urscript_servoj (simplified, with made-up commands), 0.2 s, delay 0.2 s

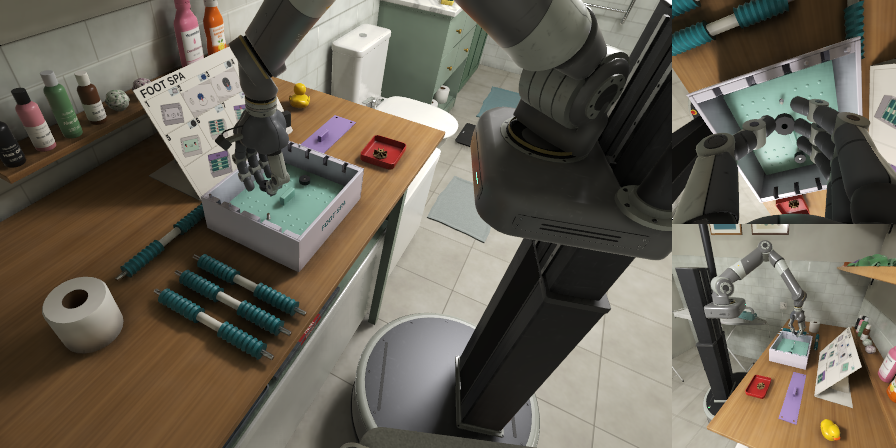R joints -38 51 -49 110 42 52 -19, 575 -7 155, 2 -1 -100, 78 -62 2, 23, tips 0 -23 175, 30 17 178, 0 23 177, -30 31 178. Torso joints 921. Base. Camera 317 683 731, 10 -71 -69, -98 -19 6
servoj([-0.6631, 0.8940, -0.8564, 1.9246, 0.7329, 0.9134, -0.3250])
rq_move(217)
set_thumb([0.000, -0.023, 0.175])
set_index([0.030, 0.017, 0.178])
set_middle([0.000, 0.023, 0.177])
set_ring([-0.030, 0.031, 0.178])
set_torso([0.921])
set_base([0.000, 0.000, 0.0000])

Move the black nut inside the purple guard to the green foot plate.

servoj([-0.6604, 0.9012, -0.8410, 1.9269, 0.7535, 0.8939, -0.3208])
rq_move(241)
set_thumb([0.000, -0.015, 0.172])
set_index([0.030, 0.016, 0.178])
set_middle([0.000, 0.012, 0.173])
set_base([0.000, 0.000, 0.0001])
